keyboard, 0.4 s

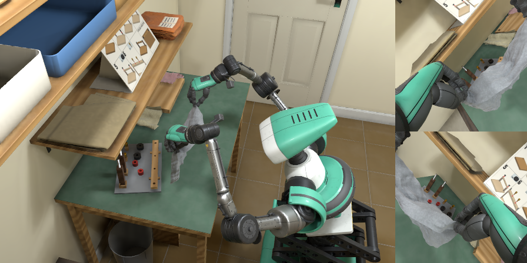R -4 971 1237, -23 97 -3, -97 -23 -12, 0, tips 16 37 124, 22 50 126, 4 50 126, -12 47 122, -28 49 109. L -72 972 984, -19 97 13, 76 23 -61, 0, tips 16 -41 123, 22 -51 125, 4 -50 124, -12 -47 122, -28 -49 109. Base. Camera 1286, 0 67 74, 100 0 0

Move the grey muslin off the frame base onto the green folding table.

R> a23 f26 s26 q1 l2 L> a23 f25 s29 k1 e1 l2
